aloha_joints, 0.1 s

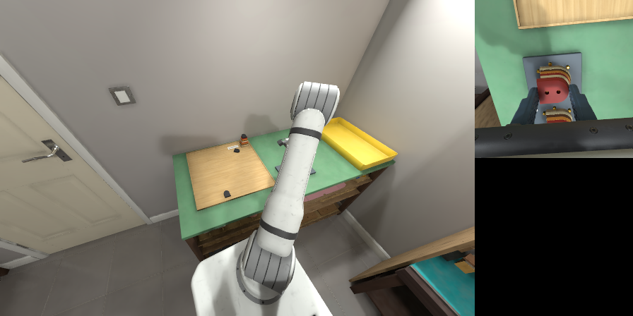R joints 47 41 95 0 44 -133, 451 -423 929, 0 0 -100, 100 -8 0, 43. Torso joints 544. Base. Head -25 45. Camera -3 116 1578, 64 -30 -71, -42 -91 0
[0.825, 0.713, 1.660, 0.001, 0.763, -2.317, 0.39, 0.544, 0.000, 0.000, 0.000, -0.434, 0.785]

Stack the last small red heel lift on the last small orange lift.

[0.833, 0.722, 1.646, 0.001, 0.769, -2.325, 0.32, 0.544, 0.000, 0.000, 0.000, -0.435, 0.785]
